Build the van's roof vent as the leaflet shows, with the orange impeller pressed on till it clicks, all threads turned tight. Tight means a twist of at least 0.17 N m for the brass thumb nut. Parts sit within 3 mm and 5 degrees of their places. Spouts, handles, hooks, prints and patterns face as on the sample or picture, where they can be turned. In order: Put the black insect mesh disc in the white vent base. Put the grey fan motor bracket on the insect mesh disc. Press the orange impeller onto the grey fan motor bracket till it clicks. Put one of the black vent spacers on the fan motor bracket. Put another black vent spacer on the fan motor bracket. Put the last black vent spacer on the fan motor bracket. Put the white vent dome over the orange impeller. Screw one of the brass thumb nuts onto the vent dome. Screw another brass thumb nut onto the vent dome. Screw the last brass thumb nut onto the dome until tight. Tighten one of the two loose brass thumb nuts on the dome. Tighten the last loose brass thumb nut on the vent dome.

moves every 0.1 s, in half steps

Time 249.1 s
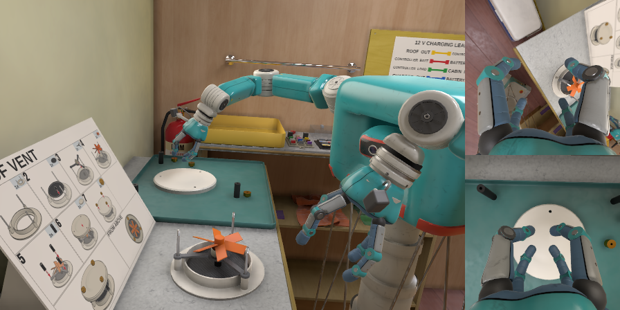C517 R463584533451587501565535568036t500475623i524500623m500525623r475500623e535528586 L541563361455589504416459466090t500552624i551500623m500449623r449500623e622531318

R466506613499528501500e527480527
R466506613500528503500e522484518
R466508613501528504500e519492515
R466512613504524507500e518496513
R467510609505520509500
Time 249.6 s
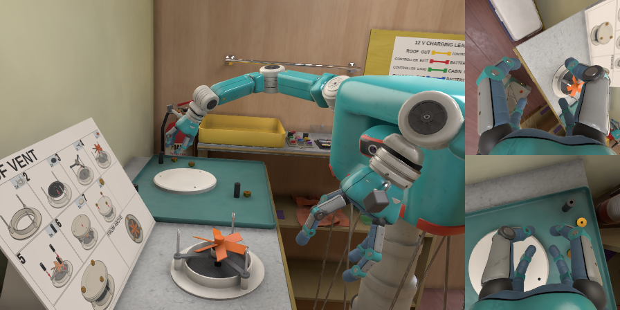C517 R454587564449585514577538551036t500475623i524500623m500525623r475500623e542524591 L541563361455589504416459466090t500552624i551500623m500449623r449500623e622531318

R472508597505512509500
R479508577
R487504545501502501500
hold
R500498500
hold
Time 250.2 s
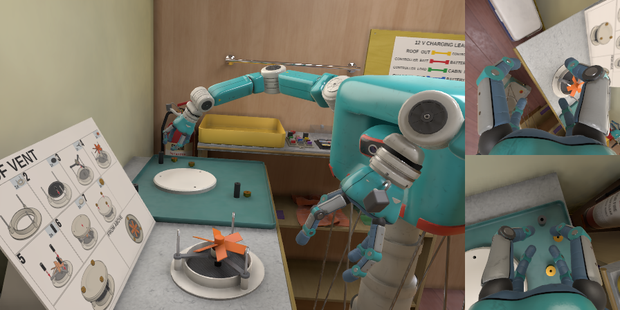C517 R450588578447583518578539548036t500475623i524500623m500525623r475500623e543525592 L541563361455589503416459466090t500552624i551500623m500449623r449500623e622530318

hold
R496498501
R487502504499500499500
R474508507497500494500
R464514511498500491500
R464522511498500491500
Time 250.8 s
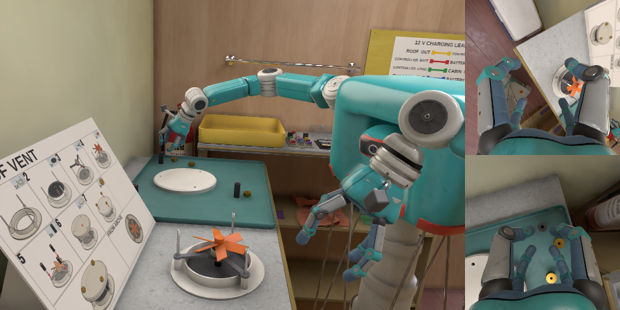C517 R445590579450585517580537548036t500475623i524500623m500525623r475500623e539528589 L541563361455589503416459466090t500552624i551500623m500449623r449500623e622530318

R471526510497500494500
R483528508499500496500
R491526502
R497522500
R501518501
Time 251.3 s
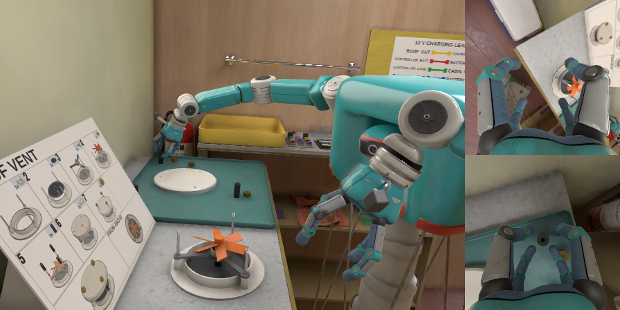C517 R440598581454587516581535548036t500475623i524500623m500525623r475500623e534534584 L541563361455589503416459466090t500552624i551500623m500449623r449500623e622530318

hold
R501502501
hold
hold
R500498500499502501500t500503500i498500500m500497500r504500500
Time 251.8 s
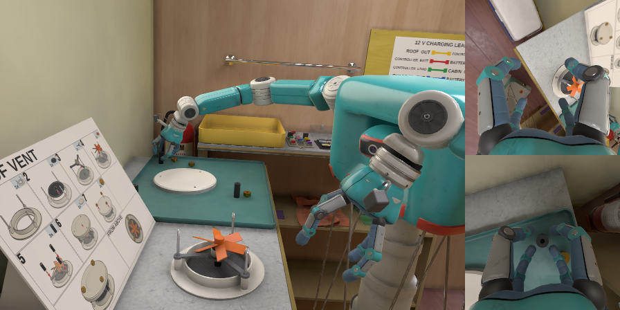C517 R440599581453587516581535548036t500475623i524500623m500525623r475500623e534535584 L541563361455589503416459466090t500552624i551500623m500449623r449500623e622530318

R500498500496504501500t500505500i496500500m500495500r505500500
Rt500505500r505500500
Rt500505500i496500500m500495500r505500500
Rt500505500i496500500m500495500r505500500
Rt500505500i496500500m500495500r505500500
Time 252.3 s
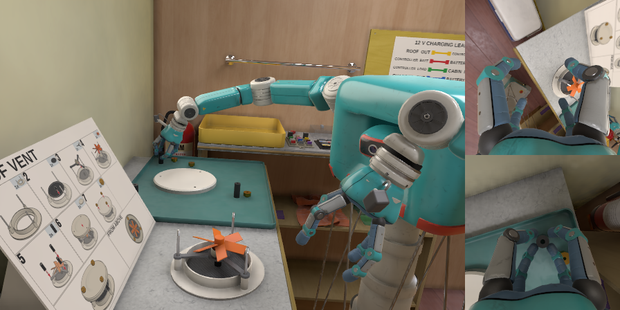C517 R440600581453587515582536545023t500482623i520500623m500519623r481500623e534536584 L541563361455589503416459466090t500552624i551500623m500449623r449500623e622530318

Rt500505500i496500500m500495500r506500500
Rt500505500i496500500m500495500r506500500
R501496499t500500499i496500501m500499500r506500500
R503490497t500502499i499500500m500497499r503500499
R507482490t500508496i490500495m500488494r511500494
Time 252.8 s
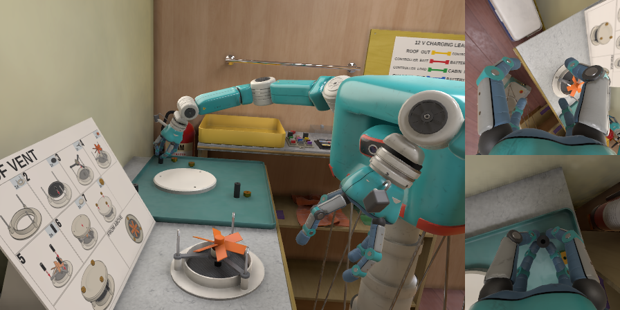C517 R440599580453587515582536546017t500485623i516500624m500516624r486500625e534535584 L541563361455589503416459466090t500552624i551500623m500449623r449500623e622530318

R515464469t500514493i482500489m500480489r519500488
R526450446501496499500t500516491i478500486m500477485r523500484
R537442422503490497500i480500488r522500486
R545444407503484497500t500512494i484500491m500481489r518500489
R549450397502478496500t500510495i487500493m500485492r515500491
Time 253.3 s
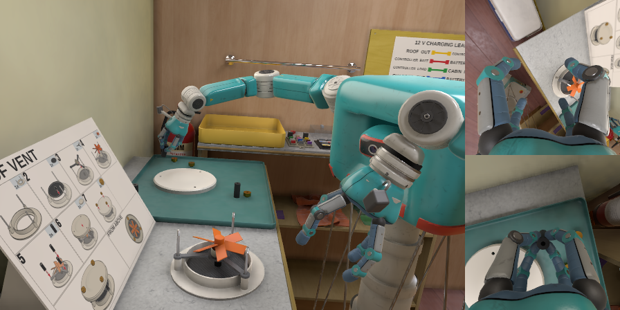C517 R447588564454588513579534551012t500488622i514500622m500514623r488500623e537528587 L541563361455589503416459466090t500552624i551500623m500449623r449500623e622530318

R551456396502472493500
R551462393502470493500
R551466393503470494500e486488488
R552470392503470494500e480492481
R554474390502470493500e473498473
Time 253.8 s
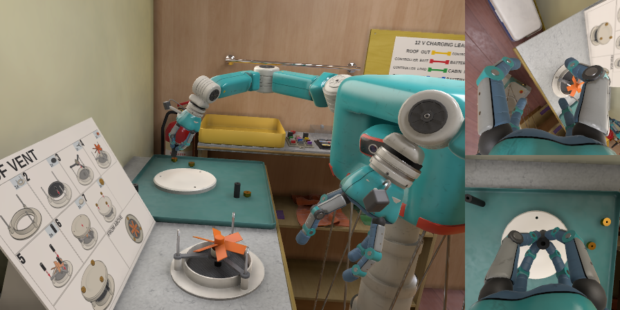C517 R461578535456590504564528571013t500487623i514500622m500514623r488500623e534524585 L541563361455589503416459466090t500552624i551500623m500449623r449500623e622530318

R551478390502470493500
R551480390502470493500
R552480389500470494500
R554482390500470494500
R554486390500470494500
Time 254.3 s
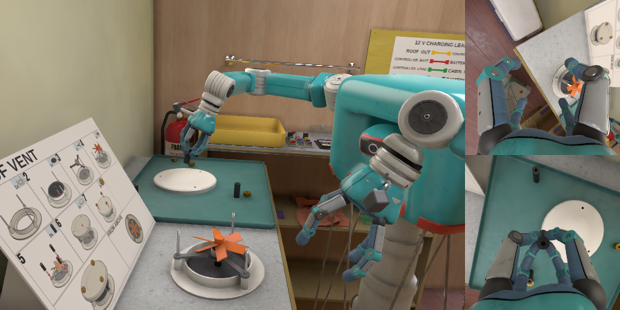C517 R473574508461592495546524586013t500487623i514500622m500514623r488500623e525527574 L541563361455589503416459466090t500552624i551500623m500449623r449500623e622530318

R552488389500470494500
R552488389500470494500
R552490389500470494500e461504422
R551492390500470494500
R551494390497470494500
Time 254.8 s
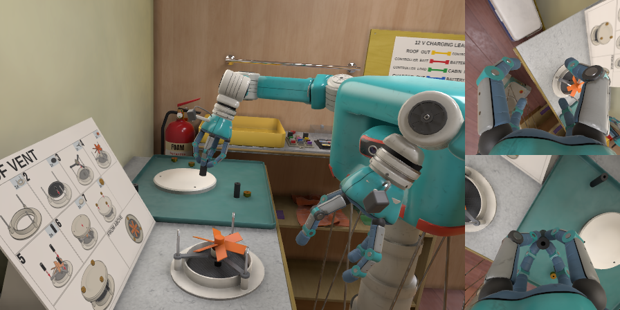C517 R488572475470594485519521596013t500487623i514500622m500514623r488500623e514529554 L541563361455589504416459466090t500552624i551500623m500449623r449500623e622531318

R552494389497470494500
R555498389499470496500
R554500387499476496500
R552504392499482496500
R545506407499488499500
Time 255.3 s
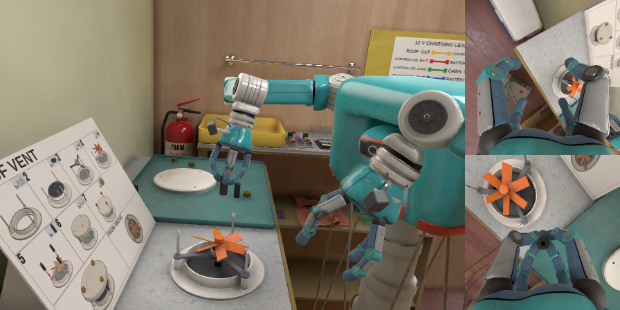C517 R502573445479595478497522598013t500487623i514500622m500514623r488500623e510531528 L541563361455589503416459466090t500552624i551500623m500449623r449500623e622531318

R538504426
R523502460
R508500488
R500498500
hold
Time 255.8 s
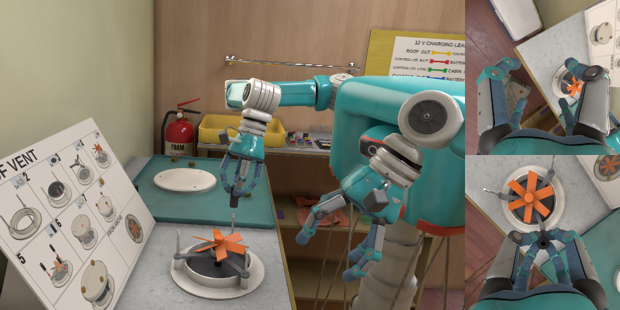C517 R507574434479595477494522597013t500487623i514500622m500514623r488500623e510532518 L541563361455589503416459466090t500552624i551500623m500449623r449500623e622531318

hold
R501500501501500499500
R501502501503500497500
R501508499504500496500
R501512499504500496500
R501516501503500497500
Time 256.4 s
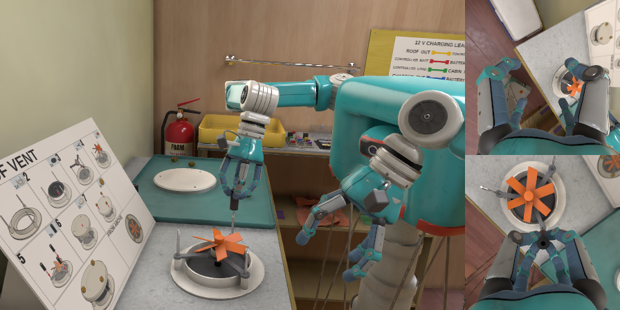C517 R507576434482596480495520598013t500487623i514500622m500514623r488500623e510532517 L541563361455589504416459466090t500552624i551500623m500449623r449500623e622531318

R501518501501500499500
R503518500
R503516500
R501514501
R501512501
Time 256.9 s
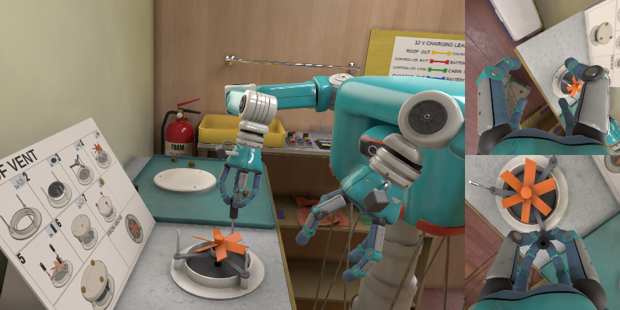C517 R507581434482596480495519598013t500487623i514500622m500514623r488500623e511535517 L541563361455589503416459466090t500552624i551500623m500449623r449500623e622531318

hold
hold
hold
R501502499
R501510499
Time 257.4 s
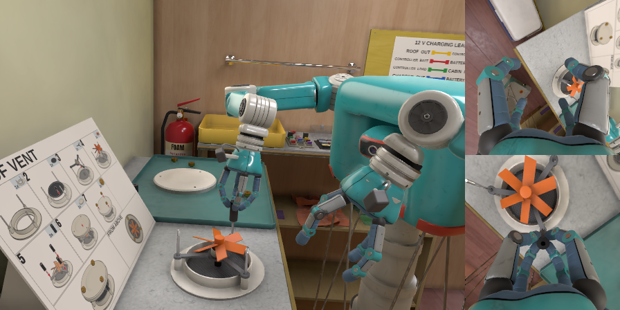C517 R507583434482596480495519598013t500487623i514500622m500514623r488500623e511536517 L541563361455589503416459466090t500552624i551500623m500449623r449500623e622531318

R501522501
R501528501
R501530501
R503528500
R500522500
